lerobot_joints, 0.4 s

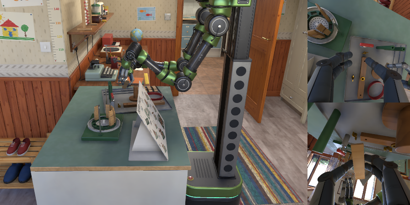R joints -2 15 85 67 -54 162, 637 -6 141, 2 82 -57, -92 -21 -33, 20, tips 0 -19 144, 12 18 147, -12 18 146. L joints 3 22 108 43 -96 115, 648 171 235, 33 -6 -94, 27 -95 16, 30, tips 0 24 146, 12 -23 146, -12 -23 146. Torso joints 640. Base. Camera 416 1827 790, 1 -92 -39, -100 -2 2
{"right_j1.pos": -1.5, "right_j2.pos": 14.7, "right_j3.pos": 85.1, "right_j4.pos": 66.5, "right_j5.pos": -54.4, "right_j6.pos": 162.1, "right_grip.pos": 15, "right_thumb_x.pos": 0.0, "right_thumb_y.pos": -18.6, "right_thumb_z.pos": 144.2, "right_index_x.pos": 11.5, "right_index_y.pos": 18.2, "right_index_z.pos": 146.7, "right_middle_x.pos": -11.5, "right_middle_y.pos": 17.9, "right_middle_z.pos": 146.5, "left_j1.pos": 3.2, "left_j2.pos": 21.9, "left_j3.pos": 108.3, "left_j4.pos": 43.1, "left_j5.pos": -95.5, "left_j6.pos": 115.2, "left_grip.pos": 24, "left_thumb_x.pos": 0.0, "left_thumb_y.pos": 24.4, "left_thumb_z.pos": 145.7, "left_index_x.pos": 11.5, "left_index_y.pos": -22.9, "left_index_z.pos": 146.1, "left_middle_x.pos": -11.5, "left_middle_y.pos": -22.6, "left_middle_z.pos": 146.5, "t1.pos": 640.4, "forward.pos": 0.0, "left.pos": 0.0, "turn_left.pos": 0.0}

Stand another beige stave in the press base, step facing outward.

{"right_j1.pos": -6.6, "right_j2.pos": 18.2, "right_j3.pos": 67.4, "right_j4.pos": 97.8, "right_j5.pos": -48.1, "right_j6.pos": 141.3, "right_grip.pos": 4, "right_thumb_x.pos": 0.0, "right_thumb_y.pos": 7.7, "right_thumb_z.pos": 131.3, "right_index_x.pos": 11.5, "right_index_y.pos": -4.7, "right_index_z.pos": 136.8, "right_middle_x.pos": -11.5, "right_middle_y.pos": -3.7, "right_middle_z.pos": 137.6, "left_j1.pos": -2.9, "left_j2.pos": 12.7, "left_j3.pos": 112.4, "left_j4.pos": 47.0, "left_j5.pos": -90.1, "left_j6.pos": 103.6, "left_grip.pos": 24, "left_thumb_x.pos": 0.0, "left_thumb_y.pos": 24.3, "left_thumb_z.pos": 145.7, "left_index_x.pos": 11.5, "left_index_y.pos": -23.0, "left_index_z.pos": 146.1, "left_middle_x.pos": -11.5, "left_middle_y.pos": -22.6, "left_middle_z.pos": 146.4, "t1.pos": 640.4, "forward.pos": 0.0, "left.pos": 0.0, "turn_left.pos": 0.0}
